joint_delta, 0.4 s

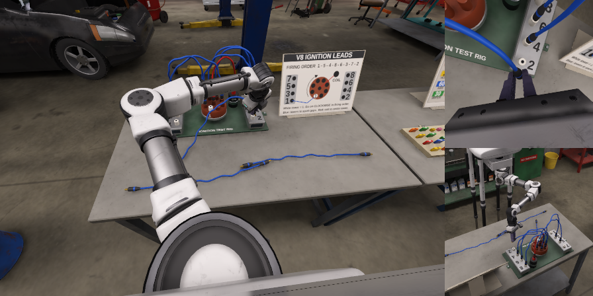R joints -29 98 92 98 -78 -73 -105, 815 -210 136, 38 -11 -92, 48 -83 30, 15. Torso joints 687. Base. Head -6 52. Camera 245 -8 611, 61 -6 -79, -11 -99 0

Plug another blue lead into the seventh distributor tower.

R416562534537609556695485 B500500500
